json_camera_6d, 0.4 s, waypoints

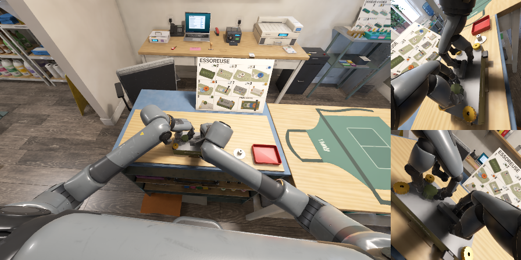R 47 49 670, 0 60 80, -14 -79 60, 23, tips 16 26 123, 25 66 124, 6 66 123, -13 41 64. L -49 39 664, 0 60 80, -84 44 -33, 23, tips 16 -27 123, 25 -66 124, 6 -69 124, -13 -40 63. Base. Head 6 53. Camera 642, 0 -60 -80
{"right": {"position": [0.047, 0.049, 0.670], "rotation": [-0.990, 0.110, -0.087, -0.140, -0.789, 0.598], "gripper": 0.023, "thumb": [0.016, 0.026, 0.123], "index": [0.025, 0.066, 0.124], "middle": [0.006, 0.066, 0.123], "ring": [-0.013, 0.041, 0.064]}, "left": {"position": [-0.049, 0.039, 0.664], "rotation": [0.547, 0.667, -0.505, -0.837, 0.439, -0.327], "gripper": 0.023, "thumb": [0.016, -0.027, 0.123], "index": [0.025, -0.066, 0.124], "middle": [0.006, -0.069, 0.124], "ring": [-0.013, -0.040, 0.063]}, "base": [0.000, 0.000, 0.000], "head": [0.105, 0.927]}

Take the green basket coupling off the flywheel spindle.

{"right": {"position": [0.048, 0.052, 0.678], "rotation": [-0.989, 0.122, -0.087, -0.149, -0.789, 0.596], "gripper": 0.018, "thumb": [0.017, 0.030, 0.123], "index": [0.025, 0.065, 0.124], "middle": [0.006, 0.065, 0.123], "ring": [-0.013, 0.041, 0.059]}, "left": {"position": [-0.049, 0.031, 0.657], "rotation": [0.553, 0.667, -0.499, -0.833, 0.445, -0.328], "gripper": 0.009, "thumb": [0.020, -0.057, 0.111], "index": [0.024, -0.051, 0.119], "middle": [0.006, -0.055, 0.118], "ring": [-0.013, -0.040, 0.059]}, "base": [0.000, 0.000, -0.001], "head": [0.109, 0.925]}
